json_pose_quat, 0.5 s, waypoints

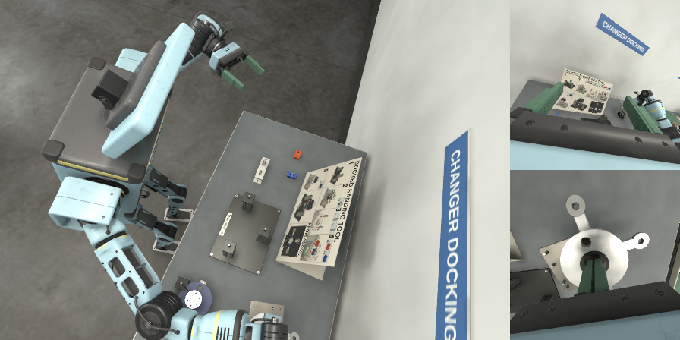R 577 -507 148, 0 -1 -100, -12 -99 1, 2. L 421 190 496, 84 -51 -21, -45 -85 25, 110. Base. Camera 461 -457 1154, 2 45 -89, 99 12 8
{"right": {"position": [0.577, -0.507, 0.148], "rotation": [0.006, 0.998, -0.061, 0.001], "gripper": 0.002}, "left": {"position": [0.421, 0.190, 0.496], "rotation": [0.247, 0.769, -0.109, 0.579], "gripper": 0.110}, "base": [0.000, 0.000, 0.000]}

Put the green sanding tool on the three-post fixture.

{"right": {"position": [0.577, -0.507, 0.138], "gripper": 0.006}, "left": {"position": [0.422, 0.189, 0.496], "rotation": [0.246, 0.770, -0.109, 0.579]}}
